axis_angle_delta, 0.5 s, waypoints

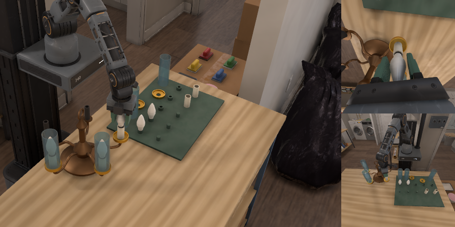R 509 -208 181, 0 0 -100, 95 30 0, 41. Base. Camera 1191 -1239 1259, -33 69 -64, 87 49 9

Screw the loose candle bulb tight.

position: 0.0 0.0 0.0; rotation: 0.00 0.00 1.00 37.4
base: 0.0 0.0 0.0
